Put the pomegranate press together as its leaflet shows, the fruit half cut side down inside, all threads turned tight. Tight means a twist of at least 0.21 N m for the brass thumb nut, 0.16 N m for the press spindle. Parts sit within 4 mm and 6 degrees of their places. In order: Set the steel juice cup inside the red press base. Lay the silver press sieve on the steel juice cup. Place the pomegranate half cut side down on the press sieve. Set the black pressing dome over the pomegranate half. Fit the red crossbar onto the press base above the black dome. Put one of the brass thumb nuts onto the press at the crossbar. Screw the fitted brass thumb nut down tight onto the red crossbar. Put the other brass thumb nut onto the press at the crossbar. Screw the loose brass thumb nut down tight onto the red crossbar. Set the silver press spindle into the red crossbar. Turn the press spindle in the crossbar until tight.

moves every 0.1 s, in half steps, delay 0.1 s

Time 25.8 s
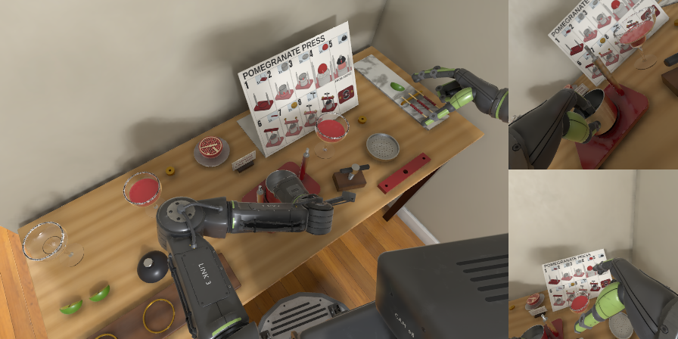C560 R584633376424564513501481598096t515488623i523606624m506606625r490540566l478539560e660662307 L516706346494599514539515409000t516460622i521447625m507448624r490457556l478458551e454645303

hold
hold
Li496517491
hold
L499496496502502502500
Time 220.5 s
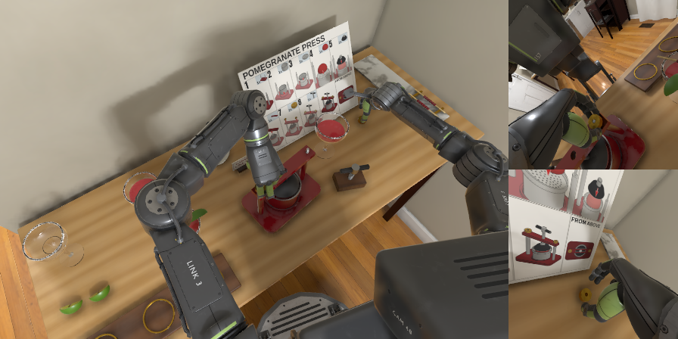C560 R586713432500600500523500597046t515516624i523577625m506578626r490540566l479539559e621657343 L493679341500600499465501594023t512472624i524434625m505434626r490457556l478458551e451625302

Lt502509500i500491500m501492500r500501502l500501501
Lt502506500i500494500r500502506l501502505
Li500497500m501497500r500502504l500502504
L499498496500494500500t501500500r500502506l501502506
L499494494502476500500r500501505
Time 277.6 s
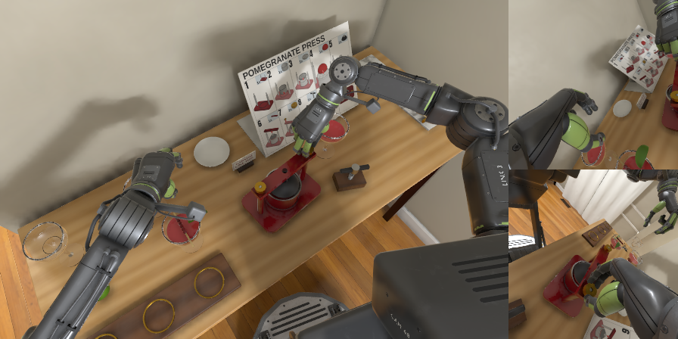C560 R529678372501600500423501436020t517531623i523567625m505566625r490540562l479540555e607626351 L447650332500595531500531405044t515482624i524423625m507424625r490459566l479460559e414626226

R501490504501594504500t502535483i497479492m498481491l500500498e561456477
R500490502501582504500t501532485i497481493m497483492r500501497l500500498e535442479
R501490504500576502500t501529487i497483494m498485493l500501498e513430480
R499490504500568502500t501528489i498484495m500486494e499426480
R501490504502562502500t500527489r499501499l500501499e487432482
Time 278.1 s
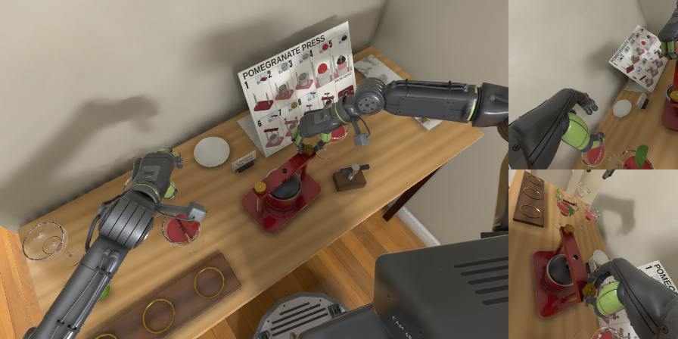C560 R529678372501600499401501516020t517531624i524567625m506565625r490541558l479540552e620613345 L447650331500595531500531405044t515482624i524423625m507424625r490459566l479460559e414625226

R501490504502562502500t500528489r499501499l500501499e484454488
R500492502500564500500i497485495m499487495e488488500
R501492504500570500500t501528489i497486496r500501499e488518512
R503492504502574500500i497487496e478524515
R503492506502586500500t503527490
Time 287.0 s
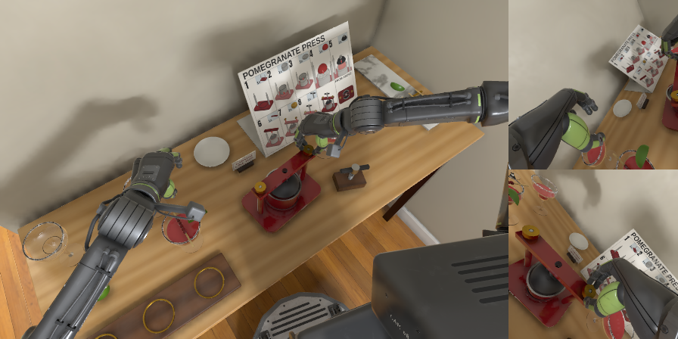C560 R529678372500600499425501566022t514528624i524565625m506565626r490542556l478542551e618605343 L447650332500595531500531405044t515482624i524423625m507424625r490459566l479460559e414625226

R500494502500590500500t504527491e437482509
R500494502500602500500t504528490i498488497m499488495
R500494502498608498500i498488496e402480506
R500496502498610498500t504526490i498489496m500489495
R502496502500610498500t504524492i498490497m500490496
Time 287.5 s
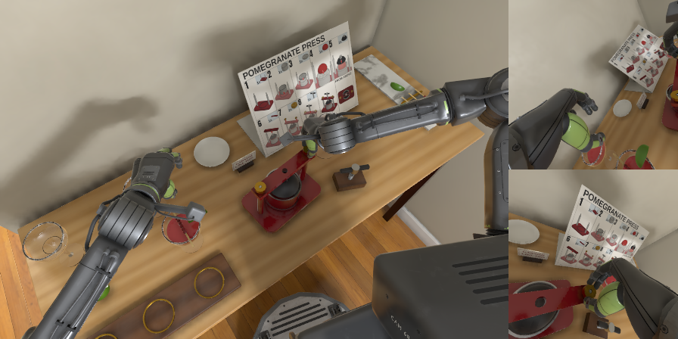C560 R529678372500600499505501600021t514528624i524564625m505564625r490543556l478542551e601602345 L447650332500595531500531405044t515482624i524423625m507424625r490459566l479460559e414625226

R502496500500610498500i499491497m500491496e405508497
R504498499498610498500
R504498499498606498500t504524492e423524495
R504498499498594498500t505523492
R504498497498574500500
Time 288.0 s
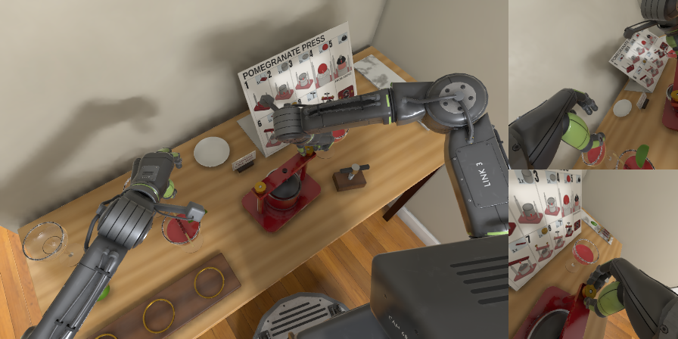C560 R529677372500600500586500551021t513528624i524564625m506564625r490543556l478542551e578605345 L446650332500595531500531405044t515482624i524423625m507424625r490459566l479460559e414625226

R504496497498544500500t506525491m500490496
Rt505527491i498489497m500489496
Rt505528490m500488496
Rm500488495
R504498499t504521493i498491497m500491496
Rt501507498i499497499m500497499
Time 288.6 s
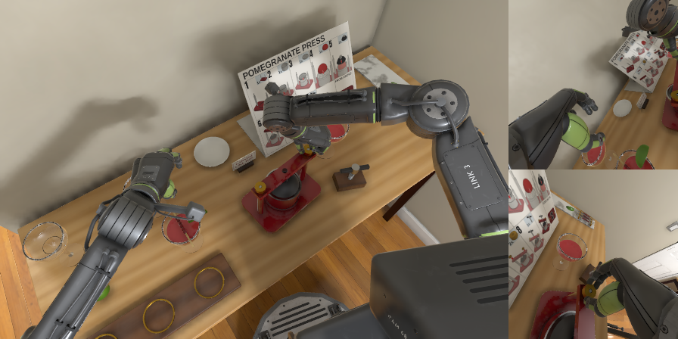C560 R529677372500600500596500527021t515529624i524565625m506564625r490543556l478542551e573609345 L447650332500595531500531405044t515482624i524423625m507424625r490459566l479460559e414625226

Rt500499500i500501500m500501500
Rt500497500i500503500m500503500
Rt500496500i500505500m500505500
Rt501492500i500509500m500509500r500498504l500499501
Ri500506500m500507500r500499503l501498505
Rt501496500i500503500r500498507l500499504
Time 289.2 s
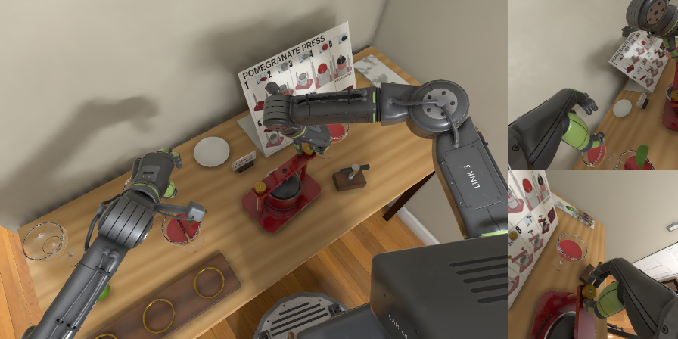C560 R529677372500600500596500526033t514523625i524571625m506570625r490543556l478541551e573609345 L447650332500595531500531405044t515482624i524423625m507424625r490459566l479460559e414625226

Rt500500499r500499504l500499503
Rt500501500l500500502
R504498497500498500500r500500502
R504496497500482500500l500500502
R502494500500460500500r500500502
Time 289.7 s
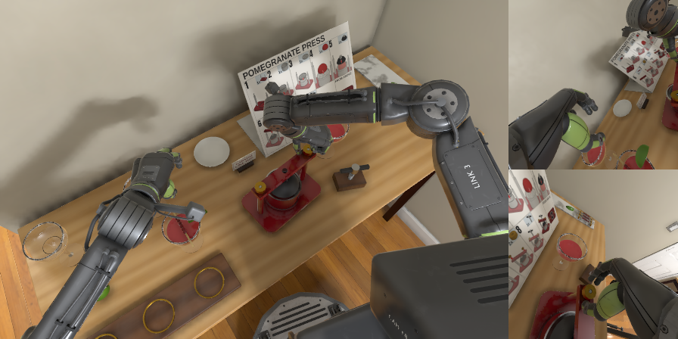C560 R529677372500600499596500527039t515519624i524574625m506574625r490541563l478540556e573609345 L447650332500595531500531405044t515482624i524423625m507424625r490459566l479460559e414625226

R502492500502430502500r500500502l500500502e534472499
R502492500502404502500e554464498
R504492499502392500500r500499501l501500501e571474502
R504494499502392500500e583482502
R502494500502392500500
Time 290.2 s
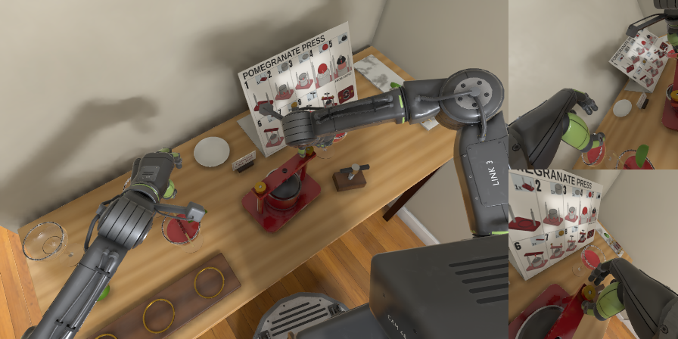C560 R529676373500600500556500583039t515520625i524574625m506574625r490541565l478540559e585602345 L447650331500595531500531405044t515482624i524423625m507424625r490459566l479460559e414626226

R502496500502390500500l500499501e597504500
R502496500500390502500
R504496499500394502500e594520493
R504496499502406502500
R502496500502420502500e547508491
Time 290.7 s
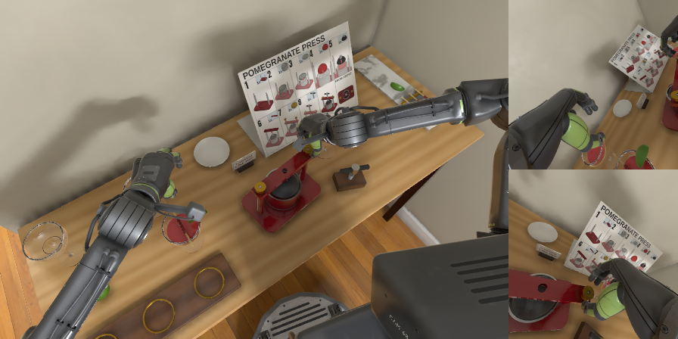C560 R529676373501600499458501591039t515520625i524574625m506574625r490540566l478539560e611603344 L447650332500595531500531405044t515482624i524423625m507424625r490459566l479460559e414626226

R502498500500426500500
R502496502502432502500
R503498504502436502500e519528503
R503498504502438502500
R502498500502436500500
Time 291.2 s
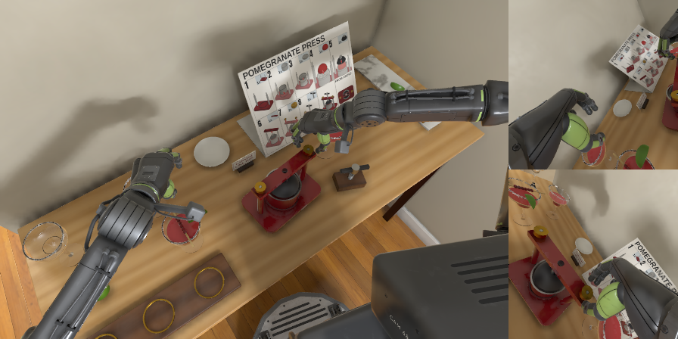C560 R528676372501600500410501543039t515520625i524574625m506574625r490540566l478539560e620608344 L447650332500595531500531405044t515482624i524423625m507424625r490459566l479460559e414626226

R504500497502430500500e490554518
R502500498502424500500
R502500498502414500500
R502500498502400500500e435542523
R501500496502392500500
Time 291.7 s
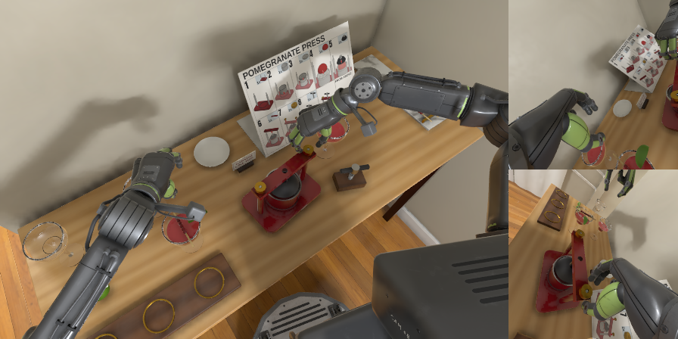C560 R529676372501600500403501476039t515520625i524574625m506574625r490540566l478539560e617622348 L447650332500595531500531405044t515482624i524423625m507424625r490459566l479460559e414626226

R499500496502390500500e393522517
R501506496502390500500m501499500
R503506495502390500500e381506499
R505506495504400497500
R505504495504418497500
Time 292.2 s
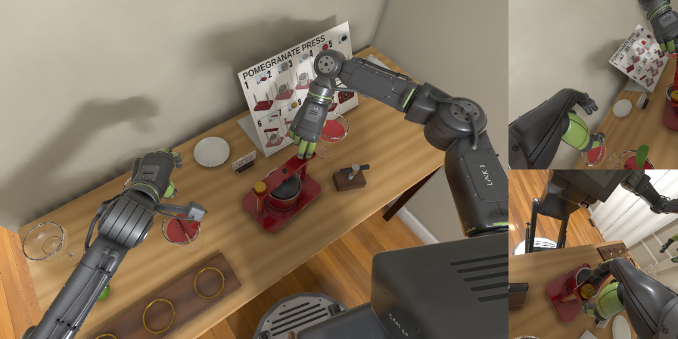C560 R529677372499600499470499405039t515520625i524574625m506574625r490540566l478539560e590627351 L447650332500595531500531405044t515482624i524423625m507424625r490459566l479460559e414626226

R506502497504448497500
R506500499502478498500
hold
R504500499
Rt500503500i500498500m500498500
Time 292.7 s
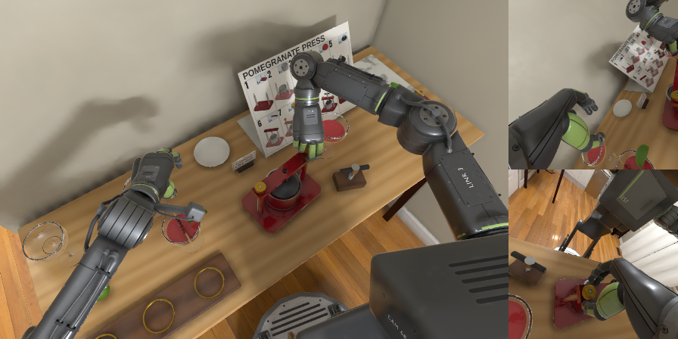C560 R529677372500600499511499401039t515520625i524574625m507574625r490540566l478539560e578628350 L447650332500595531500531405044t515482624i524423625m507424625r490459566l479460559e414626226

Rt500512500i500489500m500488500
R504498497t500512500i500489500
Rt500503499i500499500m500499499
Rt501516495i499495498m499494497r500501499l501501498
R504498499500522500500t504533486i498487495m499486493r500500497
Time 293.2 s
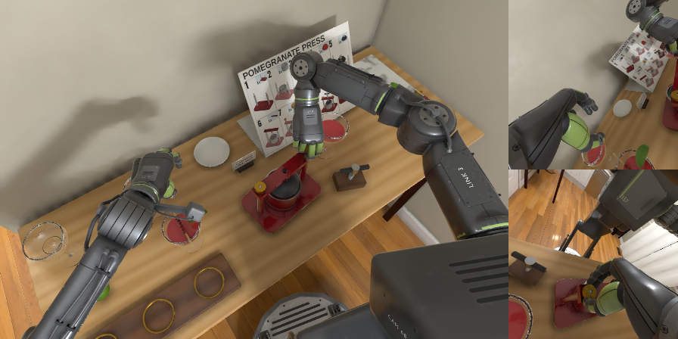C560 R529678372500600500511500401025t515526625i524566626m507566626r490540566l478539560e578628350 L447650332500595531500531405044t515482624i524423625m507424625r490459566l479460559e414626226

R504496499500550500500t506543478i497480492m499480490l501500497e545496506
R504494497500578502500t506541480r500500497l500500497
R502494498500598502500i497479492m499479490r500500497e602494506
R502492500498608502500r500500497l501500498
R502490502498610502500t505540479r500500497l501501498
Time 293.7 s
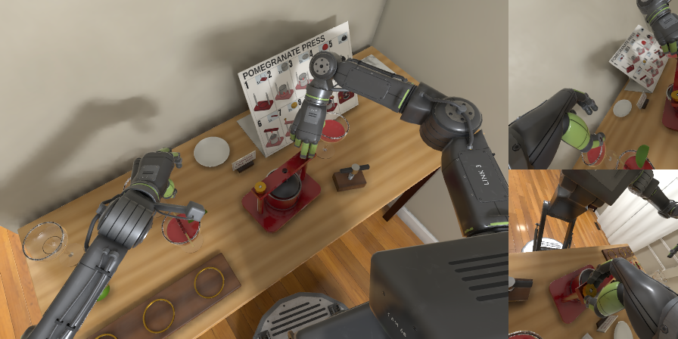C560 R529678372500600501459501409020t515530624i524565624m507566625r490540562l479539556e594627351 L447650332500595531500531405044t515482624i524423625m507424625r490459566l479460559e414626226

R502490502498610502500i495480493m497478490l500501498e601478484
R502490502500608502500r500501497l500500498e588462477
R500488502500596502500t506540480l500500498e561452477
R499488504501582504500i497477491l500501498e535442479
R499488504500574502500e519434479
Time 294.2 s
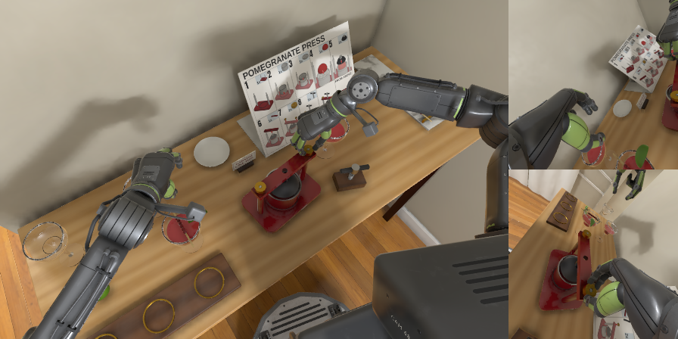C560 R529679371501600500401501484019t517531623i523566625m503564625r491541558l479540553e618620347 L447650331500595531500531405044t515482624i524423625m507424625r490459566l479460559e414626226

R500488502500568502500t501540480m502483491r499501499
R500488502502562502500t500539481i497478492m502484492l500501499
R500490500502560502500t499538481i497479492r499501499e484446486
R500490500500560500500t499537482i496480492m501484492r500502499e485474496
R500492500498566500500t500536483i496481493m501484493e487504506
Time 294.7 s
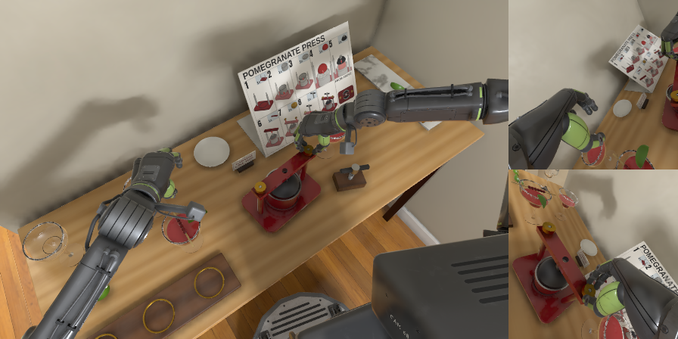C560 R529679372500600500411501546019t518530624i525565625m505564624r490542556l478542551e619604343 L447650332500595531500531405044t515482624i524423625m507424625r490459566l479460559e414626226

R500492502500576500500t501535484e482530517
R500492502500584500500i497482493m500484493e469538523
R500492502498596500500
R502494502498606500500t502534485i497483494m499484493
R502494502500612498500i497484494m499485493e398486508
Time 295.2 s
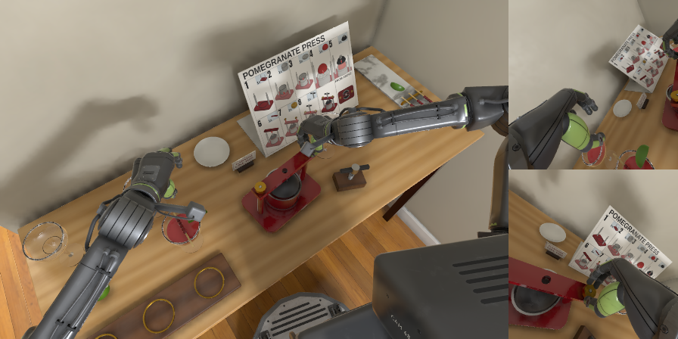C560 R529678372500600499465501594020t514529624i525565625m506565625r490543556l478542551e611609347 L447650332500595531500531405044t515482624i524423625m507424625r490459566l479460559e414625226

R504494501500610498500t503533485
R506496499500598498500t504533486i496486495e409492497
R506496499498586498500
R508494499498574498500t506534485i497485494m500484493e439502495
R508496499498556498500t506535485i497483494m500483493
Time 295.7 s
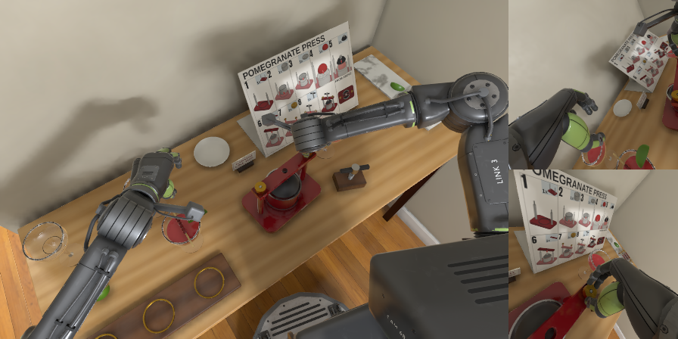C560 R528678372500600500554500584020t512529624i524564625m505565625r490543556l478542551e588607347 L446650332500595531500531405044t515482624i524423625m507424625r490459566l479460559e414626226

R506496497500530498500t507536484
R506494497500510500500
hold
hold
R506496497500516500500
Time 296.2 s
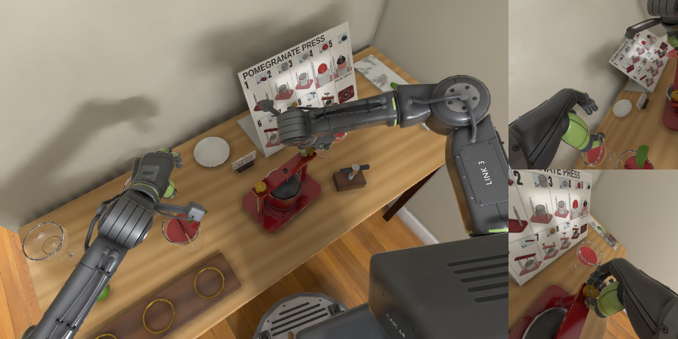C560 R529678372500600500574500567020t512529624i523565625m506565625r490543556l478542551e582608347 L447650332500595531500531405044t515482624i524423625m507424625r490459566l479460559e414626226

R506496497498532500500t507535485m500484493
R504496497498540498500
R504496497498538498500
R504496497500522500500
hold
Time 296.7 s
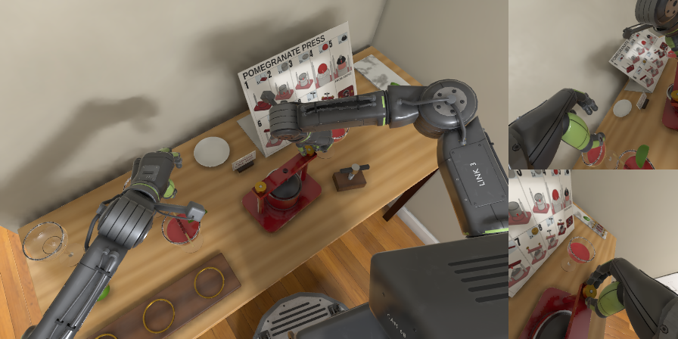C560 R529678372501600499589500546021t511529624i523565625m506566625r490543556l478542551e577611346 L447650332500595531500531405044t515482624i524423625m507424625r490459566l479460559e414626226

R503496495t511535485i498484494
hold
R504496497500504500500
R504496497500518500500
R504496497498532502500t511534485e481496495
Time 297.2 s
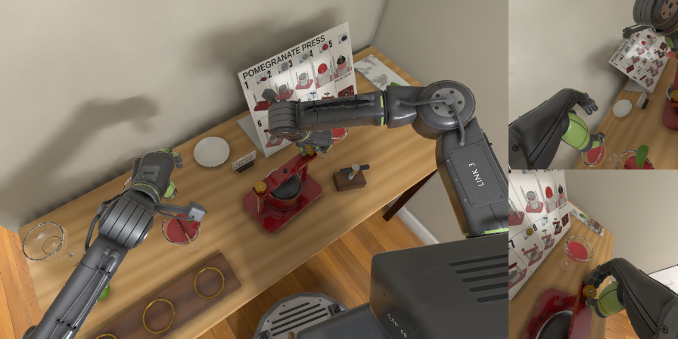C560 R529678372501600500590499543021t511529624i524564625m506566625r490543556l478542551e577611346 L447650332500595531500531405044t515482624i524423625m507424625r490459566l479460559e414626226

R504496497498538502500e474486490
R504496497500536500500
R502496498500524500500t513534485
hold
Rt514534485i496483493
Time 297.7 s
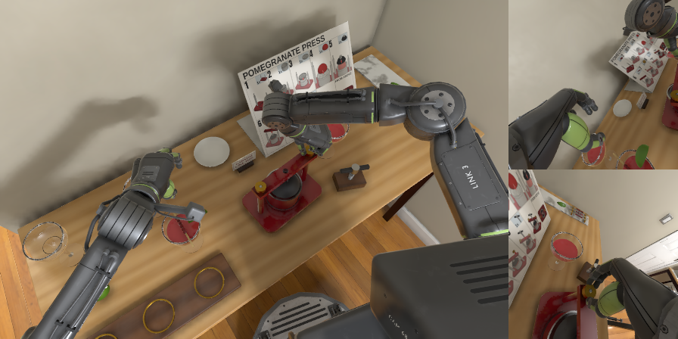C560 R529677372500600499599500516020t510530624i525564625m507565625r490543556l478542551e572610345 L447650331500595531500531405044t515482624i524423625m507424625r490459566l479460559e414626226

hold
R502498500500504502500
R502498500500514500500t515536483i497481493m499483492
R502498500500526500500t516538482m499482492e483502494
R504498499500532500500t513538481i497480492m499481491e481496493
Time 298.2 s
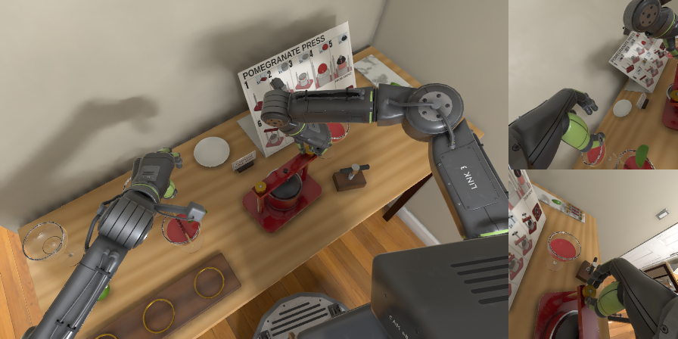C560 R529677372500600499600500509020t515530624i524565625m506566625r490543556l478542551e572611345 L447650332500595531500531405044t515482624i524423625m507424625r490459566l479460559e414626226

R504498497500530500500t510539480i496479492m499479490
R504498497500520500500
hold
hold
hold
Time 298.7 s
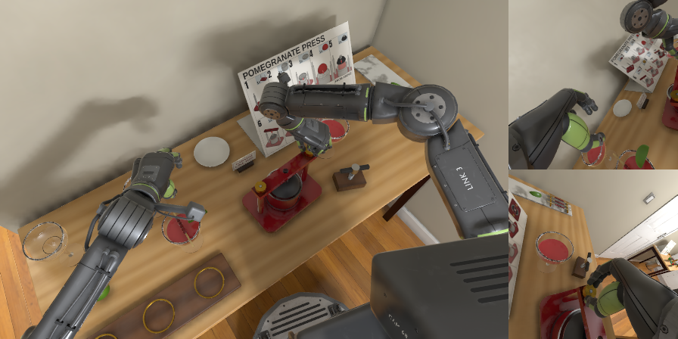C560 R529677372500600500600500492020t514530623i523565625m508567626r490543556l478542551e569611344 L447650332500595531500531405044t515482624i524423625m507424625r490459566l479460559e414625226

Rt506521493i498489496m498488495
Rt498495501i501503501m500501500
Rt498493501i501506501m500504500
Rt498491501i501508501m501506501
Rt499484501i501513501m500510500r500499502l500499501
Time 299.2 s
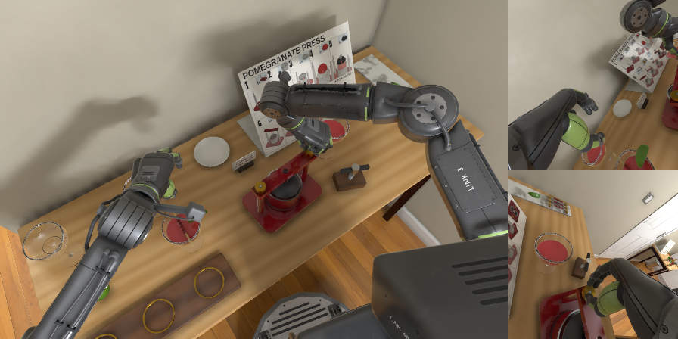C560 R530676372500600500600500492017t516534622i523565624m508568625r490543556l478542551e569611344 L447650332500595531500531405044t515482624i524423625m507424625r490459566l479460559e414625226

Rt499481502i500511501m499507500r500496503l501497503
Rt499479503i500504501m499503500r500499505l500499504
Rt500488502r500499504l500499503
Rt500500501i500498500r500501505l500499506
Rt501505500r500499505
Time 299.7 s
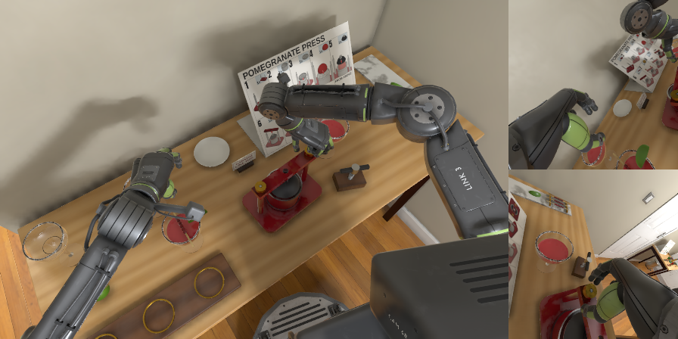C560 R529677372500600500600500492046t515514625i523574626m507575626r490541561l478540555e569611344 L446650332500595531500531405044t515482624i524423625m507424625r490459566l479460559e414625226

Rt500506500l501500504
Rr500500502
Rr500500501
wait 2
R504500499
hold
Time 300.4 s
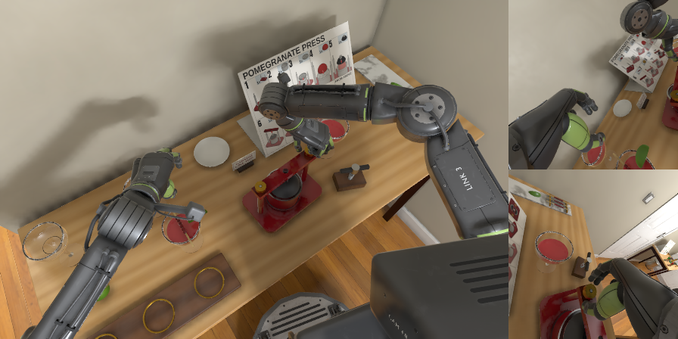C560 R529677372500600500600500492039t515520625i523574625m507574626r490540566l479539560e569611344 L447650332500595531500531405044t515482624i524423625m507424625r490459566l479460559e414625226

hold
hold
R506496499500474500500
R506494499500444502500
R506492499502420502500e532464497
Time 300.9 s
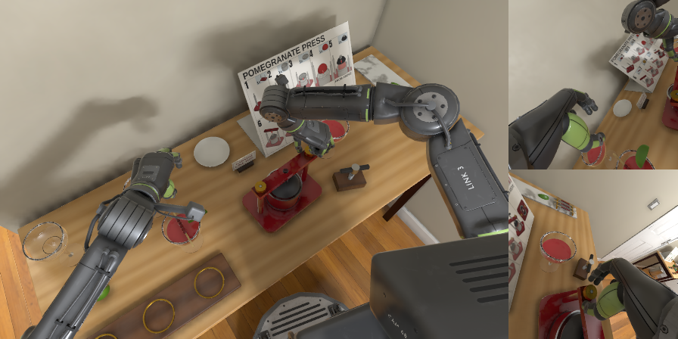C560 R530677372500600499600500505039t515520625i523574625m507574626r490540566l479539560e570610344 L447650332500595531500531405044t515482624i524423625m507424625r490459566l479460559e414625226

R504496497502408500500e538462497
R504498497502414500500
R502500500502432500500
R502500500500462500500
hold
